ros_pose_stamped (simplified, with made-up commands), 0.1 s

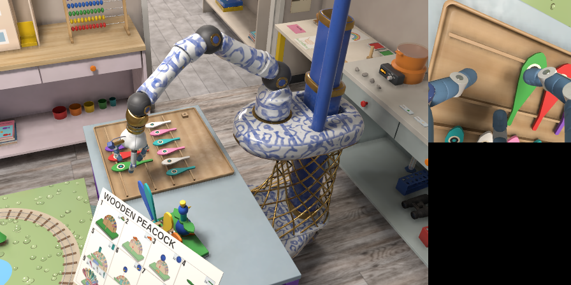R 659 107 90, 18 -10 -98, -14 -99 8, 59, tips 0 -37 147, 32 19 147, -32 19 146. Base. Camera 835 1339 1140, -29 -73 -62, -94 35 2
pose: {position: {x: 0.6588, y: 0.1070, z: 0.0899}, orientation: {x: 0.992, y: -0.067, z: 0.095, w: 0.046}}
gripper: {position: 0.0586}
thumb: {thumb_x: 0.0000, thumb_y: -0.0369, thumb_z: 0.1470}
index: {index_x: 0.0325, index_y: 0.0192, index_z: 0.1467}
middle: {middle_x: -0.0320, middle_y: 0.0190, middle_z: 0.1463}
base: {forward: 0.0000, left: 0.0000, turn_left: 0.000}

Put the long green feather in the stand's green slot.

pose: {position: {x: 0.6727, y: 0.0597, z: 0.0653}, orientation: {x: 0.999, y: -0.015, z: 0.034, w: 0.017}}
index: {index_x: 0.0327, index_y: 0.0192, index_z: 0.1467}
middle: {middle_x: -0.0320, middle_y: 0.0184, middle_z: 0.1463}
base: {forward: -0.0001, left: 0.0000, turn_left: 0.000}
